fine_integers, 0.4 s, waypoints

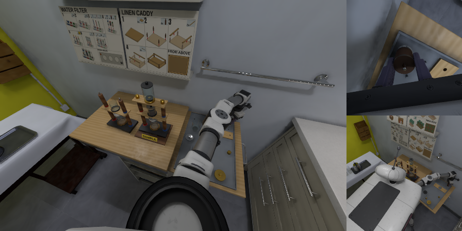R 839 -379 18, 0 -1 -100, -90 -43 0, 37. Base. Head 4 47. Camera 249 6 672, 68 5 -73, 7 -100 0
83920,-37914,1764,26500,-16739,156,3743,0,0,0,706,8203

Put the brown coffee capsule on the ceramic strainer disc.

83922,-37913,1759,26492,-16736,160,5243,0,14,2,690,8193
